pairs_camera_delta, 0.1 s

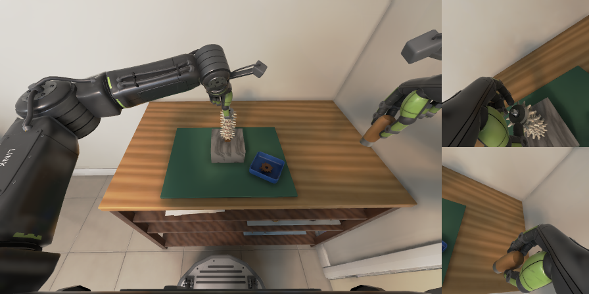R 357 -45 358, -1 66 75, 40 -69 60, 19, tips 15 28 124, 25 64 126, 5 60 124, -10 43 56, -22 42 51. L 23 -119 553, 13 65 74, 0 75 -66, 19, tips 16 -23 107, 17 -71 108, 6 -44 73, -10 -41 63, -21 -39 58. Base. Head 0 49. Camera 1350, 0 -66 -75

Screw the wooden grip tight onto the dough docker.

R: position x=+0 y=+0 z=+0 grip=-15 thumb thumb_x=+5 thumb_y=+22 thumb_z=-7 index index_x=-4 index_y=-17 index_z=-7 middle middle_x=+0 middle_y=-4 middle_z=-2 ring ring_x=+0 ring_y=+0 ring_z=+0 little little_x=+0 little_y=+0 little_z=+0 | L: position x=+0 y=-4 z=-4 thumb thumb_x=-1 thumb_y=+1 thumb_z=+0 index index_x=+0 index_y=+0 index_z=+0 middle middle_x=+0 middle_y=+0 middle_z=+0 ring ring_x=+0 ring_y=+0 ring_z=+1 little little_x=+0 little_y=+0 little_z=+0 | base forward=+0 left=+0 turn_left=+0.0 | head pan=+0.1 tilt=-0.1
